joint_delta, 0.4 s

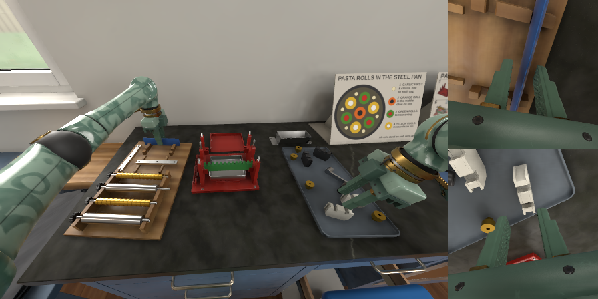R joints 88 65 -70 117 131 -102 0, 443 -246 1005, 5 31 -95, -99 12 -1, 33. L joints 87 37 -60 51 112 -125 -28, 626 388 962, 0 0 -100, 99 16 0, 26. Torso joints 293. Base. Head 12 39. Camera 168 17 1339, 76 16 -63, 20 -98 0

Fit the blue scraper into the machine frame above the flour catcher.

L501499500497499500499474 B500500500
